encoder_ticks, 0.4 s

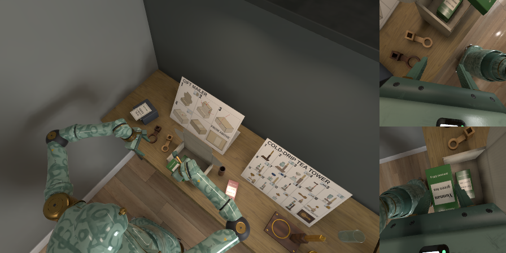R joints 96 36 -84 110 -115 83 -29, 486 -48 159, 8 41 -91, 98 -20 0, 57. L joints 100 53 -88 109 -106 82 -45, 506 171 161, 9 -38 -92, -97 -24 0, 73. Torso joints 253. Base. Camera 250 -283 1280, 38 24 -89, 48 -87 -3
3139,2455,1097,3302,737,2993,1720,57,3184,2651,1050,3292,843,2986,1538,73,253,0,0,2048

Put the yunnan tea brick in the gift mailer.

3129,2446,1090,3255,743,2980,1684,47,3184,2651,1050,3291,843,2986,1537,73,253,0,0,2048
